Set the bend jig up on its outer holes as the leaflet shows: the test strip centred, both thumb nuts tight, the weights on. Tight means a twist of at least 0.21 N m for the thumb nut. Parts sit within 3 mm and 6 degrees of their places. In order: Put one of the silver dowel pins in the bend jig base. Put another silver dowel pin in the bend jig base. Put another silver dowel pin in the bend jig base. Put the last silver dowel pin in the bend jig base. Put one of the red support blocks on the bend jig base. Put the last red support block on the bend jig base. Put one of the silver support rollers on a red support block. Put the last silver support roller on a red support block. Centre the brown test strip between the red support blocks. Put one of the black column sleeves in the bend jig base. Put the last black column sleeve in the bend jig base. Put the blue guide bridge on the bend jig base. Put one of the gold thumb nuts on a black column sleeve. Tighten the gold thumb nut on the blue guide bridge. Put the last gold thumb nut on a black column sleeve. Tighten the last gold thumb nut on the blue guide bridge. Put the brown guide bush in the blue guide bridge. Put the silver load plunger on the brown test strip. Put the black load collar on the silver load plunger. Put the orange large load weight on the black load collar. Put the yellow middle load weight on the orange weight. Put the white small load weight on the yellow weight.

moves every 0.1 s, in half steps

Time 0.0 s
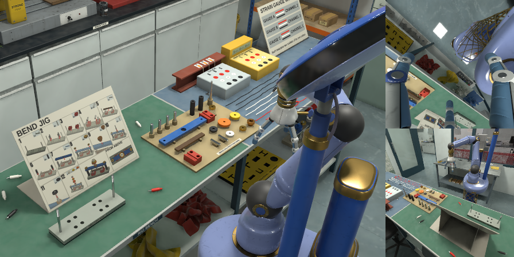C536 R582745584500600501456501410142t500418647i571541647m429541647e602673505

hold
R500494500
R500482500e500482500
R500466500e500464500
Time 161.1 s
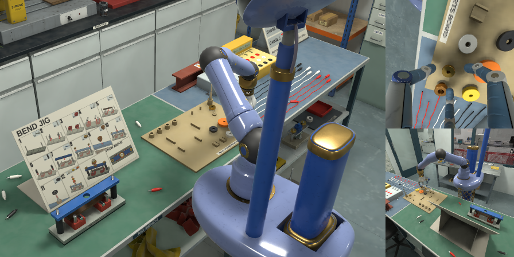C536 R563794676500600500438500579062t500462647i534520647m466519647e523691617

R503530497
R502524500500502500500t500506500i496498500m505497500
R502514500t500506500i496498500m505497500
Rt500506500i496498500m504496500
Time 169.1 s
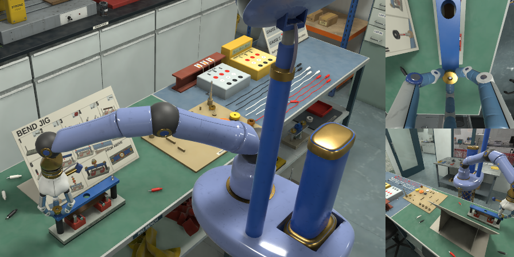C536 R406774519498600500520501402023t500480646i519510646m484510646e486688523

R502500502498612500500e503512477
R500500502498610500500
R500500500498610502500
R500500502497612503500
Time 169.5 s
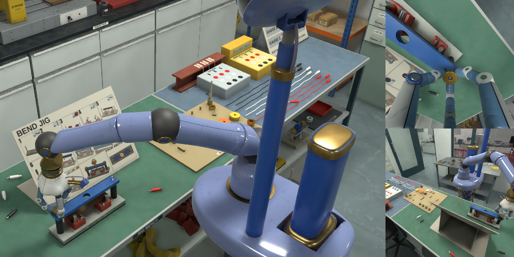C536 R406774519498600501441500419023t500481646i519510646m485510646e486690518

R500500500497612503500
R500500500498610502500e503514479
R500500500498610502500
R500500500497610503500
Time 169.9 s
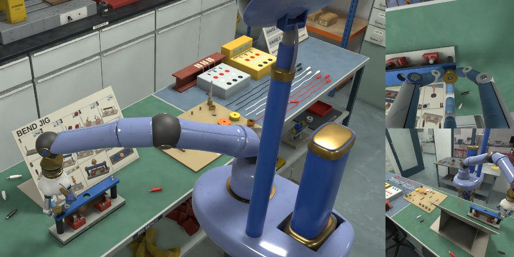C536 R406774519498600501401498488023t500481646i519510646m485510646e487692515

R498500500497610503500
R498498498497610503500t501514493i483494492e500514484
R498498498497612503500t501514493
R498500500497610503500t501515493
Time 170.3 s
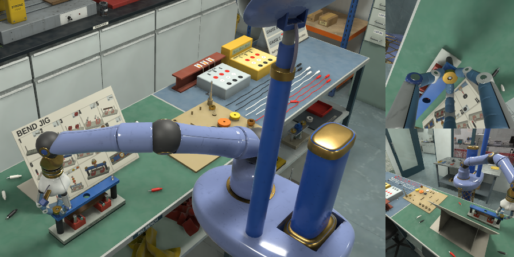C536 R407774519499600501424498565023t500480646i518510646m484509646e487695512

R496498501497610503500t501514493m518489489
R496498501498610502500t501515493e501516487
R496498501498612502500t501515493
R496498501497612505500t501515494i484494493
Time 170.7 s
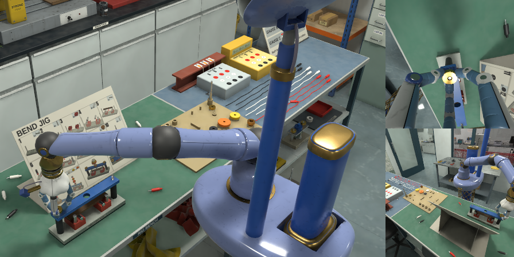C536 R407774519499600501496499600023t500480646i517510646m483509646e487698509

R496498501497610505500t501515493
R496498501497610503500t501514493i485493493e501518487
R497498503497612503500t501514493
R497498503498612502500t501514493i485492492
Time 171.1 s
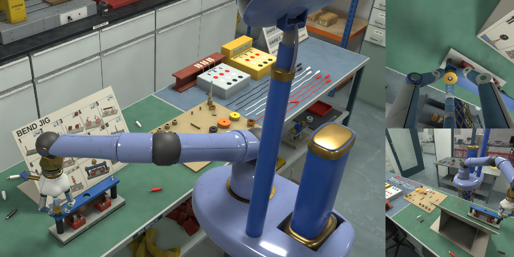C536 R407775519499600500571501570023t500481646i517511646m483510646e488701507

R497498503498610502500t501513494
R497496503497610505500t501513494
R498496502497602505500
R498498502498564502500e499510494
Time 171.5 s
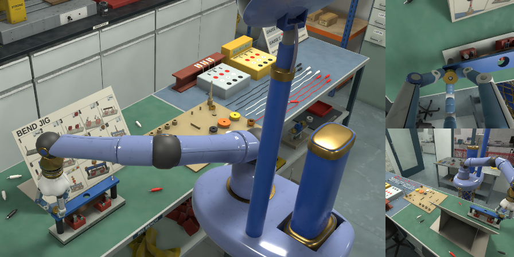C536 R406775519498600500600502502024t500481646i518511646m484510646e488702506

R498498502500524500500
hold
R499496504t501513494
Rt501510495i488494494m514491492
R499494504t500503499i496498499m505497498
R499492504500492502500t500499500i501500500m499500500
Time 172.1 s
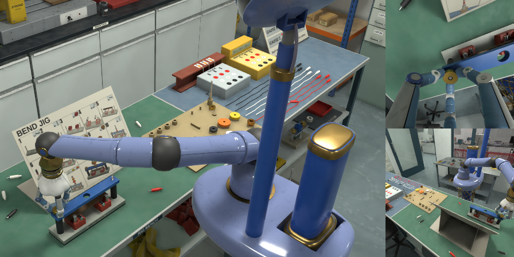C536 R406775519499600501600501498024t500481646i518511646m484510646e488703505

R499492504502452500500t500499500i501501500m499500500
R501496504504408499500t500498500i502501500m499500500
R501498504503388497500t500498499m500501499e499490506
R500498502503384497500t500495500i504502500m499503499
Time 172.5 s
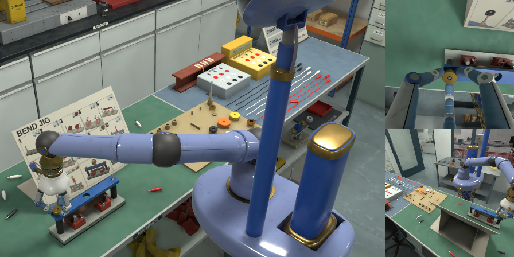C536 R406774519498600501586501551030t500478646i520512647m480511647e488701506

R500500500503384497500t500495500i503501500m497503499
R500500500503384497500m497503500
R500500500503384497500m498501500e500492508
R500498500502384498500t500499500
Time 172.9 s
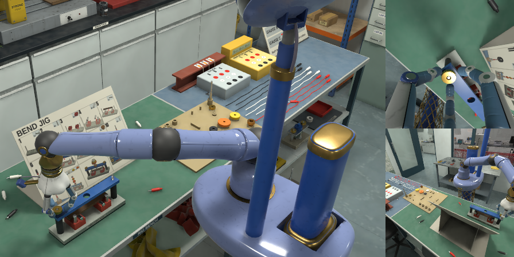C536 R406774519498600501517499599038t500473646i523513647m477514646e488698509

R502500500502384498500
R502500502503384497500
R500500502503386497500e500490510
R500500500503386497500
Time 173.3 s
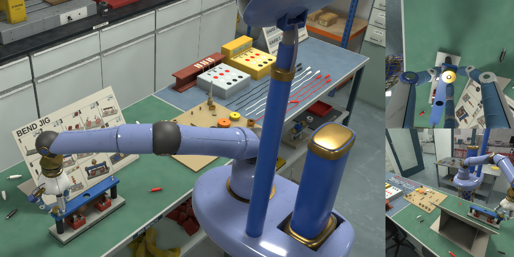C536 R406774519498600501436498577038t500473646i523513647m477514646e487695511

R500500500502384498500
R500498500502384498500e499488513
R500498502503384497500
R502500498503384497500
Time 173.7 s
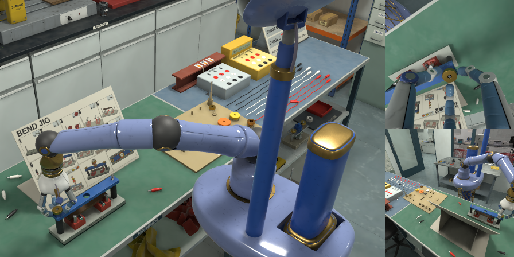C536 R406774519498600501400498501038t500473646i523513647m477514646e487693514

R500500500503384497500
R500500502503386497500e497492515
R500498500502384498500
R500500500502384498500
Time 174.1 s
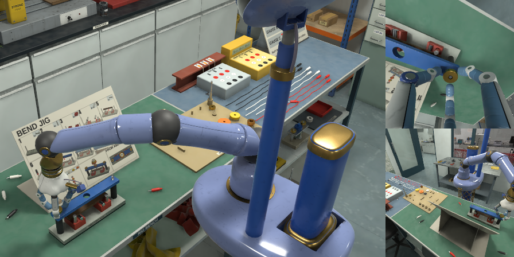C536 R406773519498600501435499424038t500473646i523513647m477514646e487690518

R500500500503384497500
R502500500503384497500e499494513
R502498500503386497500
R500500500503384497500
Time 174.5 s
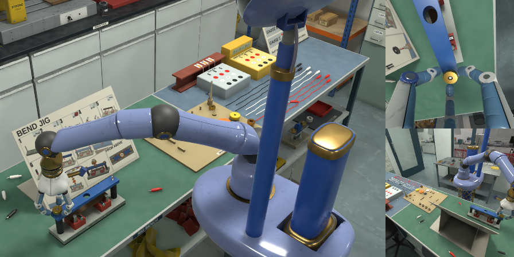C536 R406773519498600501504501400038t500473646i523513647m477514646e486689521

R500500500502384498500
R500500500502384498500e498494517
R500498500502386500500
R502500498502392500500
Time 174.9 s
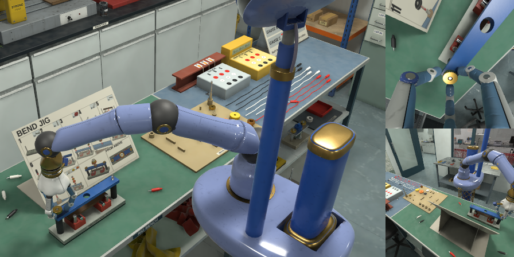C536 R406773519498600501585502447038t500473646i523513647m477514646e485687526

R502500502502432498500
R500500500
R500500500500498500500
hold
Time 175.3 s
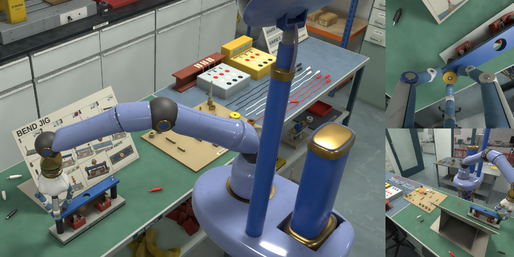C536 R406773519498600501597502475038t500473646i523513647m477514646e485687527

hold
R500500500500500500500t500502500i497498500m501499501
Rt500505500i495497500m503498501
hold
